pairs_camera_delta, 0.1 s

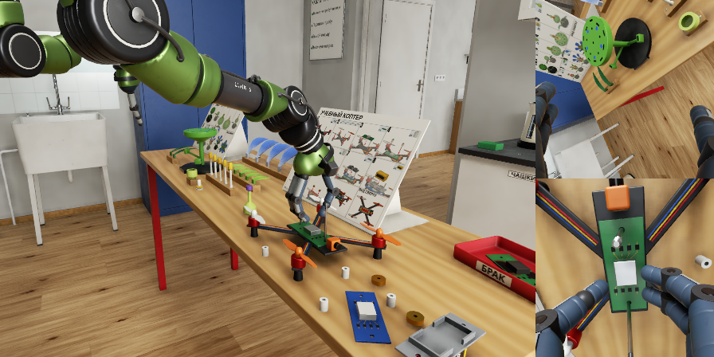R 99 73 785, 2 96 26, -91 13 -40, 31, tips 0 -25 146, 12 24 147, -12 24 146. L -389 -247 1174, 22 48 85, -21 87 -44, 126, tips 0 75 145, 12 -74 147, -12 -74 147. Base. Camera 1148, -1 -96 -27

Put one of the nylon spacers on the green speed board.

R: position x=-1 y=-47 z=-14 rotation rx=-0.6 ry=-0.1 rz=+0.1 grip=-1 thumb thumb_x=+0 thumb_y=+0 thumb_z=+0 index index_x=+0 index_y=+0 index_z=+0 middle middle_x=+0 middle_y=+0 middle_z=+0 | L: position x=+0 y=+0 z=+0 rotation rx=+0.0 ry=+0.0 rz=+0.1 | base forward=+0 left=+0 turn_left=+0.0
